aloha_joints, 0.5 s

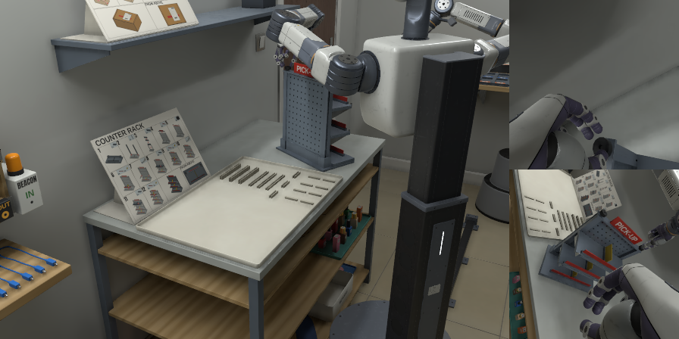R joints 113 83 -90 116 122 -75 -48, 426 -302 411, 20 -2 -98, 17 99 1, 13, tips 15 32 124, 23 61 125, 6 61 125, -10 40 66, -22 39 59. L joints 108 10 -104 63 74 -93 97, 694 99 378, 1 0 -100, -68 -74 0, 22, tips 16 -32 122, 23 -69 125, 6 -69 124, -10 -40 65, -21 -39 59. Torso joints 770. Base. Camera -1132 999 791, 85 -34 -40, -38 -92 -2
[1.891, 0.181, -1.822, 1.103, 1.293, -1.628, 1.695, 0.23, 0.016, -0.032, 0.122, 0.023, -0.069, 0.125, 0.006, -0.069, 0.124, -0.010, -0.040, 0.065, -0.021, -0.039, 0.059, 1.965, 1.446, -1.562, 2.018, 2.138, -1.312, -0.845, 0.14, 0.015, 0.032, 0.124, 0.023, 0.061, 0.125, 0.006, 0.061, 0.125, -0.010, 0.040, 0.066, -0.022, 0.039, 0.059, 0.770, 0.000, 0.000, 0.000]

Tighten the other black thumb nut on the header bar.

[1.875, 0.177, -1.826, 1.100, 1.288, -1.620, 1.700, 0.43, 0.014, -0.014, 0.125, 0.024, -0.071, 0.126, 0.006, -0.071, 0.125, -0.010, -0.040, 0.066, -0.021, -0.039, 0.060, 1.964, 1.442, -1.564, 2.013, 2.138, -1.312, -0.847, 0.14, 0.015, 0.033, 0.124, 0.023, 0.061, 0.125, 0.007, 0.061, 0.125, -0.010, 0.040, 0.065, -0.021, 0.038, 0.059, 0.769, 0.000, 0.000, 0.000]
